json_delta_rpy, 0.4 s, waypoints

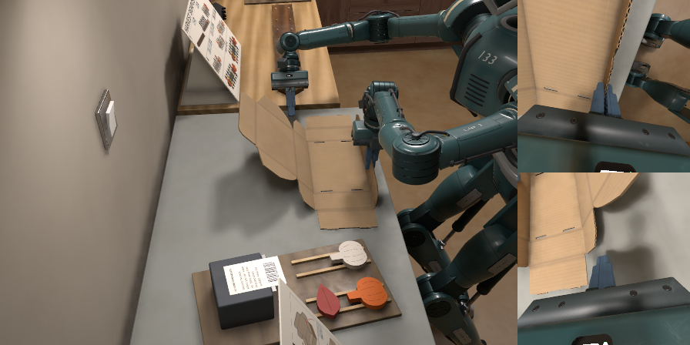R 549 -229 42, -1 64 -76, 100 0 -2, 0. L 357 45 47, 6 0 -100, -100 0 -6, 3. Base. Camera 606 1173 927, 3 -78 -62, -100 0 -5

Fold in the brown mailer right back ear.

{"right": {"position": {"x": -1.4, "y": 22.5, "z": -7.4}, "rotation": {"roll": -0.1, "pitch": 0.0, "yaw": 0.1}}, "left": {"position": {"x": 0.1, "y": 0.4, "z": -2.2}, "rotation": {"roll": -0.2, "pitch": -0.1, "yaw": -0.2}, "grip": 0.00}, "base": {"forward": 0.0, "left": -0.1, "turn_left": 0.0}}
